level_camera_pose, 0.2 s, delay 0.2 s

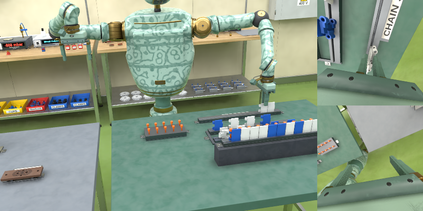R -405 351 1391, 0 100 0, -100 0 6, 110. L 527 666 1461, 1 100 1, -12 -1 99, 16. Camera 1590, -2 41 91, 100 6 0
R399588598500600500400500506110 L632666615501600501488499599016

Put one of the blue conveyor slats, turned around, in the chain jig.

L632661613501600501483499598016
